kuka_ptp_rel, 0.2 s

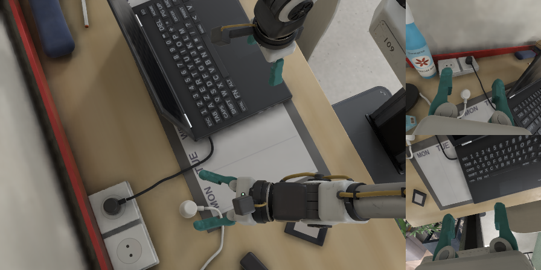R joints 1 9 4 118 -1 53 4, 418 -165 991, 0 0 -100, 0 -100 0, 72. L joints 8 44 22 108 158 35 -6, 612 14 934, 81 -44 -38, -49 -87 -4, 72. Torso joints 636. Camera 658 101 1650, -12 -26 -96, -92 40 1

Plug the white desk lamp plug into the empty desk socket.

R: PTP_REL {A1 0.22, A2 -0.15, A3 0.18, A4 -0.08, A5 -0.02, A6 0.23, A7 -0.04}
L: PTP_REL {A1 -0.07, A2 -0.29, A3 -0.04, A4 0.08, A5 0.01, A6 -0.15, A7 0.17}
SET_torso({t1 -19.5})
